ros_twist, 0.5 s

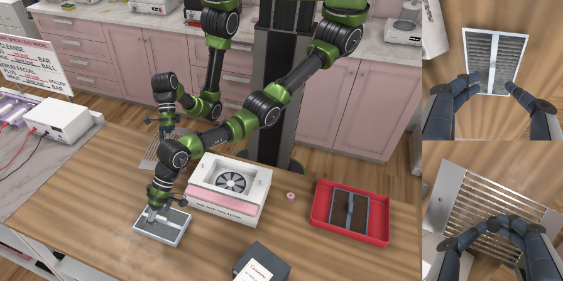R 497 -284 103, 12 -15 -98, -75 -66 0, 15, tips 0 -17 144, 12 16 146, -12 15 145. L 758 -161 73, 0 -20 -98, 100 1 0, 41, tips 0 30 145, 12 -29 147, -12 -29 147. Base. Camera 1162 241 887, -65 -32 -69, -40 91 -5

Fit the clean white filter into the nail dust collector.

right_twist: {linear: {x: 0.000, y: 0.000, z: -0.001}, angular: {x: 0.00, y: 0.00, z: 0.00}}
right_gripper: {position: 0.000}
right_thumb: {thumb_x: 0.000, thumb_y: 0.000, thumb_z: 0.000}
right_index: {index_x: 0.000, index_y: 0.000, index_z: 0.000}
right_middle: {middle_x: 0.000, middle_y: 0.000, middle_z: 0.000}
left_twist: {linear: {x: -0.002, y: 0.000, z: -0.011}, angular: {x: 0.00, y: 0.00, z: 0.00}}
left_gripper: {position: 0.036}
left_thumb: {thumb_x: 0.000, thumb_y: -0.008, thumb_z: 0.000}
left_index: {index_x: 0.000, index_y: 0.011, index_z: 0.000}
left_middle: {middle_x: 0.000, middle_y: 0.009, middle_z: 0.000}
cmd_vel: {linear: {x: 0.000, y: 0.000}, angular: {z: 0.000}}
